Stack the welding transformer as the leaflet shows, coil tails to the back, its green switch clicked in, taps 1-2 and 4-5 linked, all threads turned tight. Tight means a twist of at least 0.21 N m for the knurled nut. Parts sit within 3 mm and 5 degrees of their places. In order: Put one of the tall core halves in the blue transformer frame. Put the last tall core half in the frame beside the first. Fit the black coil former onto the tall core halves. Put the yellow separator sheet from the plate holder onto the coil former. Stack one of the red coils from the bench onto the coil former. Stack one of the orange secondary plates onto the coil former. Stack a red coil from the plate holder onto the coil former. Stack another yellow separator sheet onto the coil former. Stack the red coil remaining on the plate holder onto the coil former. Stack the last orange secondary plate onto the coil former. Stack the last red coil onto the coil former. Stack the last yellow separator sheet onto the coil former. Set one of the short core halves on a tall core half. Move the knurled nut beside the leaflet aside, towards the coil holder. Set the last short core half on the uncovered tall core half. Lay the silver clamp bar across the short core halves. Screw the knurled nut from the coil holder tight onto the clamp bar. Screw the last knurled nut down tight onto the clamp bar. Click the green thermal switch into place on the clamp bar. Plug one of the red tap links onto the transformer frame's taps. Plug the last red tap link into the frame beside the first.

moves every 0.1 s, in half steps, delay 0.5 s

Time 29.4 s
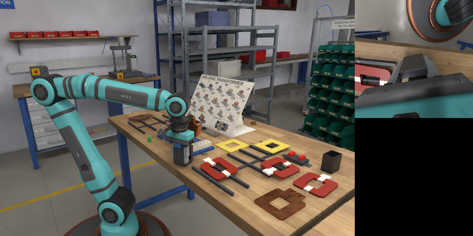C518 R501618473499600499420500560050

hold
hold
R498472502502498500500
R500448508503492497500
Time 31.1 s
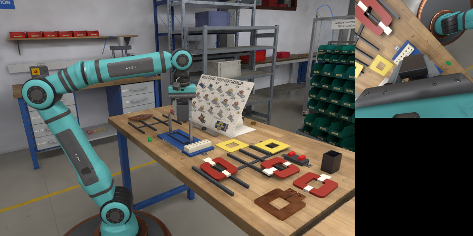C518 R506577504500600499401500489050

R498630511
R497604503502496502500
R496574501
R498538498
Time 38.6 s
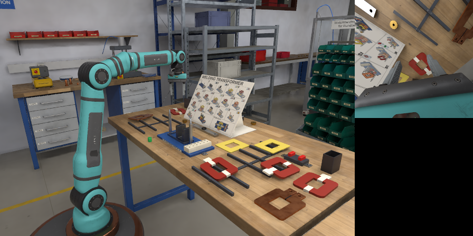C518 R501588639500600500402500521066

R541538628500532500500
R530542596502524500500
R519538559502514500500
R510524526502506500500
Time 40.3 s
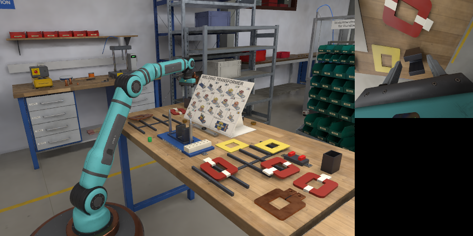C518 R516605684499600500417499556066

R500526498
R500512498
hold
hold
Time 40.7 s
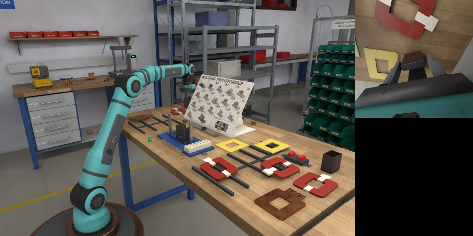C518 R516615684500600500417500556066

hold
R500498498500500500460
R500498498500500500460
R500498498500500500460
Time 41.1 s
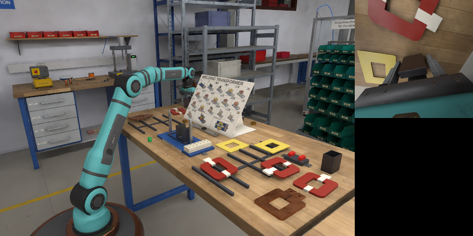C518 R516619684500600500417500556066

R498498498500500500490
R498488498500500500490
R498470498500500500490
R498452498
R500438498
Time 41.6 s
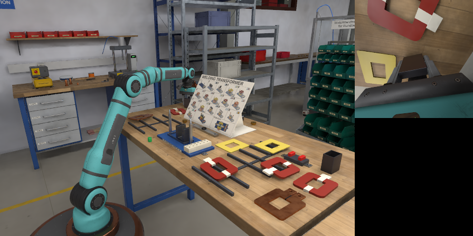C518 R516619684500600500417500556050

R500436498
hold
hold
hold
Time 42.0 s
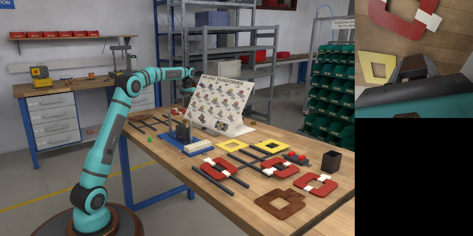C518 R516617684499600499417500556050

hold
hold
hold
R500490498503500497500
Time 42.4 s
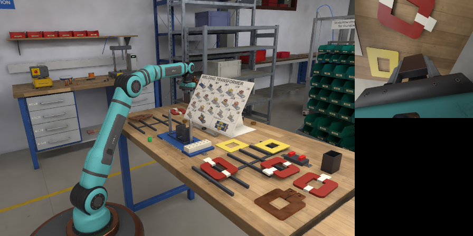C518 R516610684499600499417500556050

R499480496
R497460497
R495428489502504500500
R489394478502508500500
R480372455502518500500
R470368431502528500500
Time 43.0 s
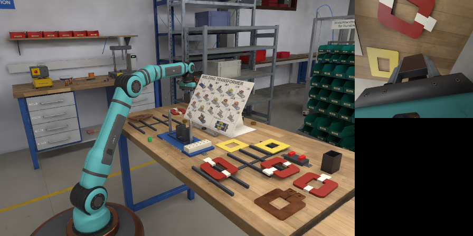C518 R516610684500600500417500556050

R459382407502540500500
R450404386502548498500
R445428373502554498500
R441446364500558498500
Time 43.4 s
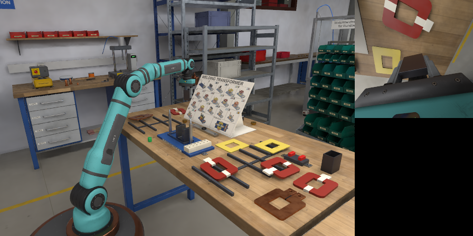C518 R515599682500600500419500558050

R440460360500560500500
R441470357500560500500
R445474355502560500500
R451474353502562498500
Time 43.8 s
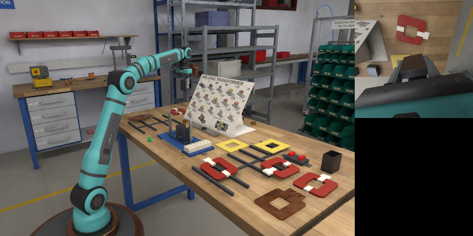C518 R508581667500600500435500576050

R458474352500562498500
R466474348500564498500
R474476348500562498500
R479476345500562498500
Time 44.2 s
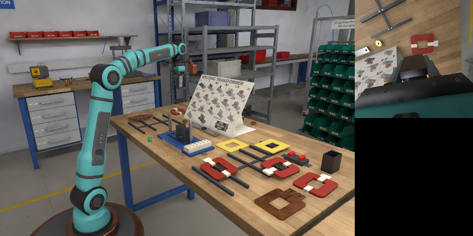C518 R499576643499600500465499594050

R488476345500562498500
R496474345498562498500
R502478346498562498500
R508482344498562498500
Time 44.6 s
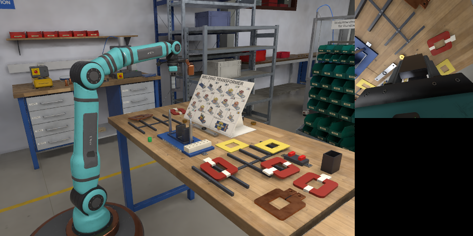C518 R492572618500600501501499600050

R510496344498560498500
R511514348498560498500
R510542360498554498500
R507572377498548498500
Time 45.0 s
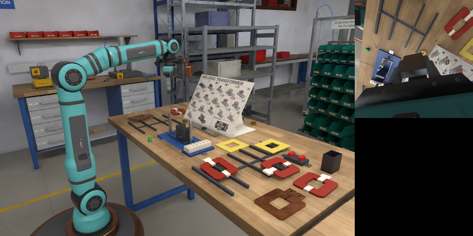C518 R490570592500600501537499593050

R507600402498538498500
R505624429498528498500
R502634456498518498500
R499636476
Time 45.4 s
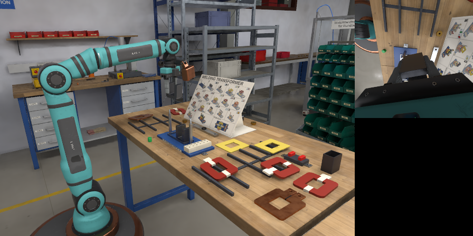C518 R492571566500600502568499574050

R498618490
R499588494
R500552498
R500522498
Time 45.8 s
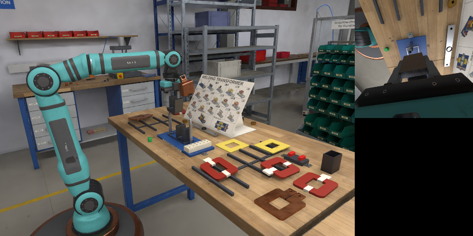C518 R493589551500600502582499557050

hold
R498494498498500498500
hold
hold
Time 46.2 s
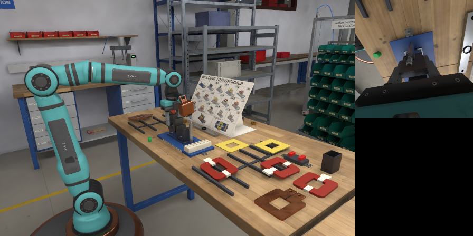C518 R493609549500600501583499555050

R498492500498500498500
hold
R498484500
R498468498
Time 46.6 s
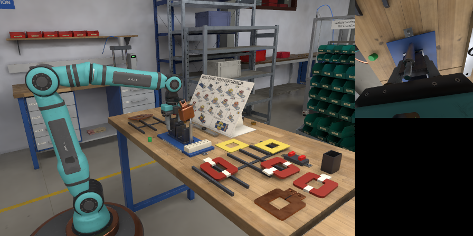C518 R493612549500600501583499555050

R498444498
R498418498498500498500
R505400497498496498500
R516390496500492498500
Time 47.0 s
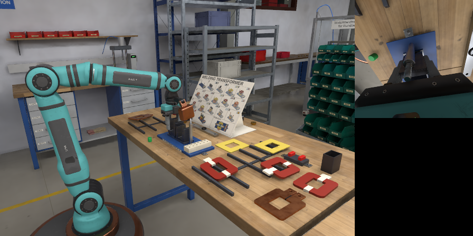C518 R493611549500600500583500555050

R537396492500482498500
R563412488501470496500
R585430485501460494500
R598446482502454491500
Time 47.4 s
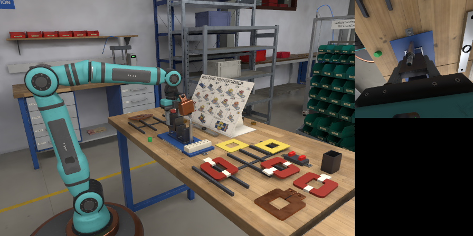C518 R493601549501600500583500555050

R604458479502452491500
R606466478502450489500
R608472478502448489500
R610478479499448488500
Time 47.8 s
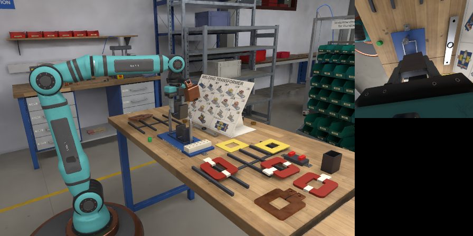C518 R503586547502600501574498567050

R610482479499448488500
R610484479499448488500
R608486480499448488500
R610488479499448486500
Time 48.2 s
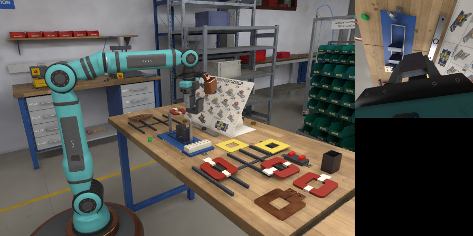C518 R521581544506600504551494586050

R610494479499448486500
R610498479499450486500
R608506480497450486500
R606514480496450484500
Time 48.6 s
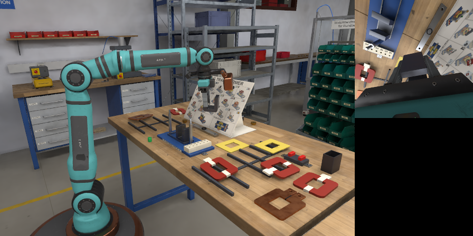C518 R540579541510599507522491597050

R604524481496452484500
R598534482496454484500
R593548483497456486500
R581560486497460488500
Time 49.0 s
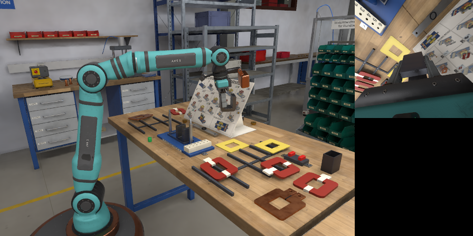C518 R559580538514599510491492599050

R569574487497468488500
R555584490498474490500
R539590493498480492500
R526594496499486494500
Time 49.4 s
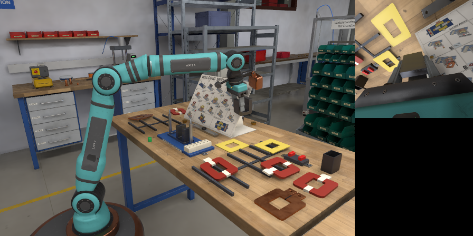C518 R577587535518598512463496593050

R514584497
R502562500
R498536500
R496512501
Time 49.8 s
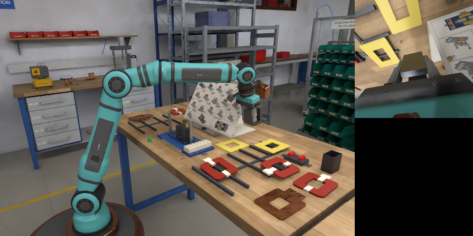C518 R588602533520597513448499585050

hold
hold
hold
R496490499502498498500
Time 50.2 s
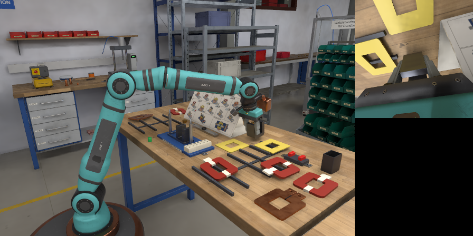C518 R590615532521597514445500583050

hold
R498492498500500500500
R498496500495500507500
R500498502491500514500
R500500502490500519500
R500496502491500516500
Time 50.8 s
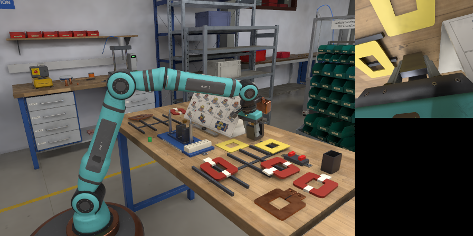C518 R590616532521597514445500583050

hold
hold
hold
hold
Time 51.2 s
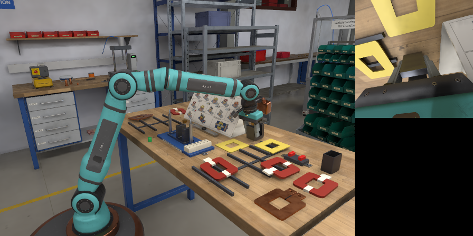C518 R590617532515598510444500583050

R496500501500500502510
hold
hold
hold
R498488498500498500500
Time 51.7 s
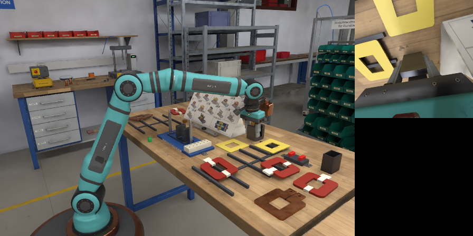C518 R591617533510599507445500583050

R498468500
R498438500498500500500
R496406501497500503500
R496400499494502510506
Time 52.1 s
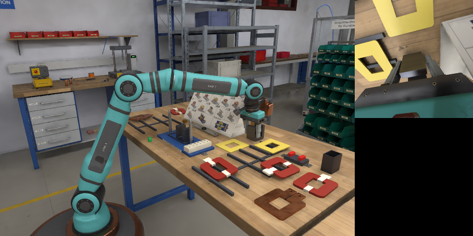C518 R590618533509599507445499583060

R493418497489502515500
R495450495487502517500
hold
hold
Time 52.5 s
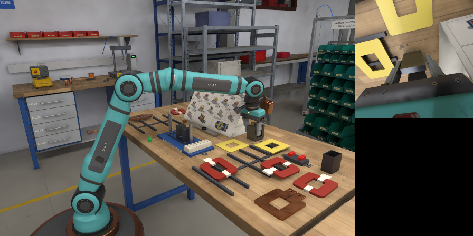C518 R591612533509599507444499583060

hold
R496496501
hold
hold
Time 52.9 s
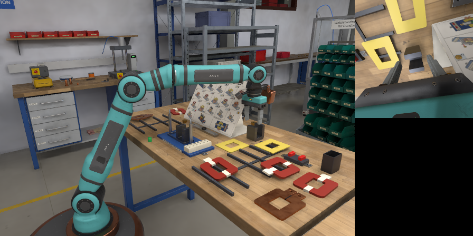C518 R590599533501600501445500584066

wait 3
R496496501
hold
hold
R496516501
R498536500
R498556500
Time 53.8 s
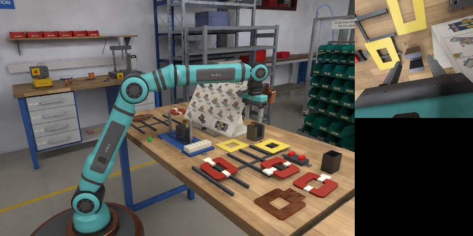C518 R590599533500600500445500584066

R498564500
R498568498
R498566498
R498554498
R496538501
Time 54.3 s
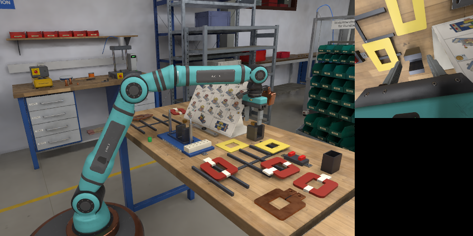C518 R590604533500600500445500584066

hold
R496506501
hold
hold
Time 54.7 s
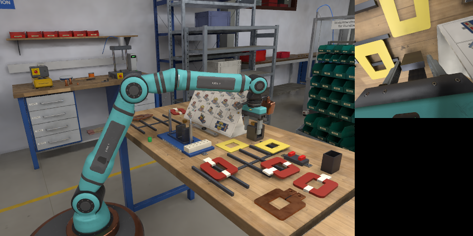C518 R590616533500600500445500584066

R498496500500500500460
R498496500500500500460
R498496498500500500460
R498498500500500500490
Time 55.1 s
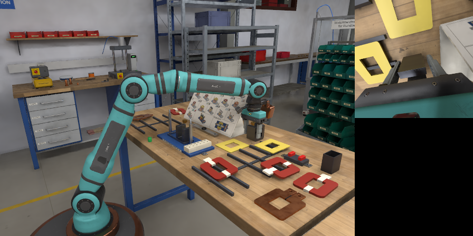C518 R590618533500600500445500584066

R498488498500500500490
R498470500500500500490
R498452500
R496438501
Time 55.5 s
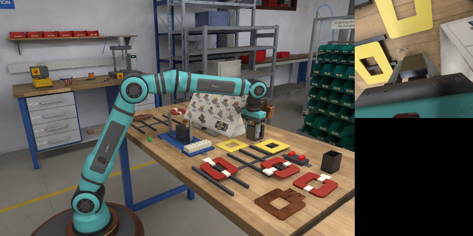C518 R590618533500600500445500584050

R496444499
R496456499
hold
hold
R498488500
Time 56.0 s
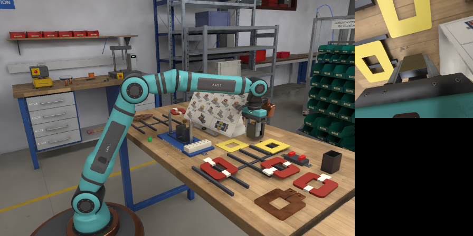C518 R590614533499600500445500584050

hold
R496486501502500498500
R489472498502502498500
R476454495502508498500
